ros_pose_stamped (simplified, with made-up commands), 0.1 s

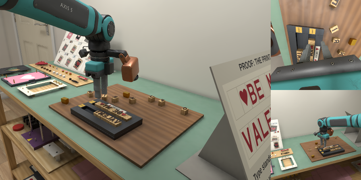R 758 6 75, -1 0 -100, 100 1 -1, 33. Camera 192 -351 351, 86 34 -37, 38 -92 3
pose: {position: {x: 0.7578, y: 0.0057, z: 0.0753}, orientation: {x: -0.704, y: -0.710, z: 0.003, w: 0.001}}
gripper: {position: 0.0327}

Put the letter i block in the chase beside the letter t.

pose: {position: {x: 0.8155, y: 0.0315, z: 0.0677}, orientation: {x: -0.607, y: -0.794, z: -0.001, w: 0.001}}
